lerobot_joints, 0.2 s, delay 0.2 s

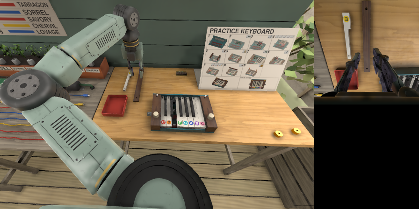R joints -62 102 80 92 78 97 -32, 751 129 98, 5 -1 -100, -1 -100 1, 35. Torso joints 573. Base. Camera 231 3 496, 62 2 -78, 4 -100 0
{"j1.pos": -61.7, "j2.pos": 102.4, "j3.pos": 79.7, "j4.pos": 92.0, "j5.pos": 78.3, "j6.pos": 97.1, "j7.pos": -31.6, "grip.pos": 29, "t1.pos": 573.1, "forward.pos": 0.0, "left.pos": 0.0, "turn_left.pos": 0.0}

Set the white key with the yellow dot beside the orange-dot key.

{"j1.pos": -52.2, "j2.pos": 100.0, "j3.pos": 84.6, "j4.pos": 68.1, "j5.pos": 84.0, "j6.pos": 94.1, "j7.pos": -15.9, "grip.pos": 29, "t1.pos": 573.1, "forward.pos": 0.0, "left.pos": -0.2, "turn_left.pos": 0.0}
